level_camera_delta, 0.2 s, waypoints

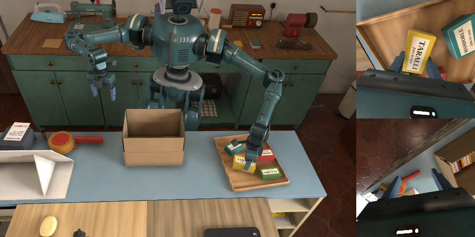R -290 816 976, 0 100 0, 96 0 -28, 80. L 379 1011 773, 1 100 0, 25 0 97, 53. Base. Camera 1056, 4 69 72, 100 -6 0

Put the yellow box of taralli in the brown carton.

R500500500 L496471501500500500487
